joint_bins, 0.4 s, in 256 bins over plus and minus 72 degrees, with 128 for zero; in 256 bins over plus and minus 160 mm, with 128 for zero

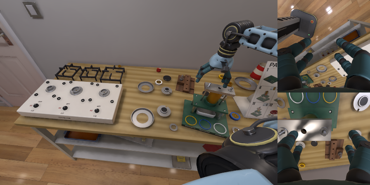R joints 34 108 -38 96 -76 86 132, 352 -559 234, 0 0 -100, 73 68 -1, 103, tips 19 -60 132, 19 59 132, -19 58 132, -19 -58 132. L joints 116 70 -75 129 -56 113 87, 303 240 370, 0 0 -100, 94 33 0, 49, tips 19 33 131, 19 -33 131, -19 -33 131, -19 33 131. Torso joints 736. Base. Head -29 46. Camera 123 -40 613, 61 -33 -72, -48 -88 0

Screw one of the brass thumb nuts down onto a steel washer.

129 129 128 128 129 129 124 249 128 132 128 128 123 128 128 124 128 128 132 128 128 128 128 128 128 128 128 114 128 128 128 128 128 128 128 128 128 128 128 128 128 128 128 128 128 128
